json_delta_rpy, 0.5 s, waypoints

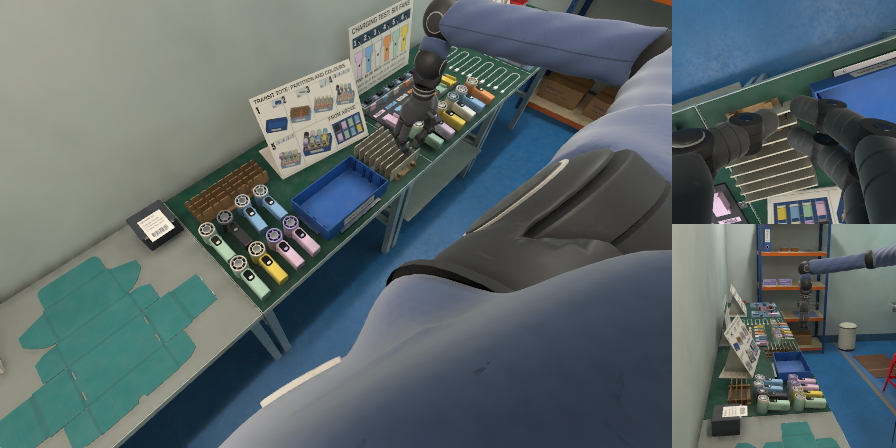R 545 -728 1021, -1 0 -100, 29 96 0, 8, tips 0 -16 176, 15 14 178, -15 14 178. Base. Camera 108 -58 1722, 43 -35 -83, -64 -77 0

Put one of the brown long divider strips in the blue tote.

{"arm": {"position": {"x": 94.2, "y": 167.8, "z": -71.6}, "rotation": {"roll": -0.6, "pitch": -0.1, "yaw": -22.5}, "thumb": {"thumb_x": 0.0, "thumb_y": -0.2, "thumb_z": 0.1}, "index": {"index_x": 0.0, "index_y": -0.3, "index_z": -0.1}, "middle": {"middle_x": 0.0, "middle_y": -0.3, "middle_z": -0.1}}}
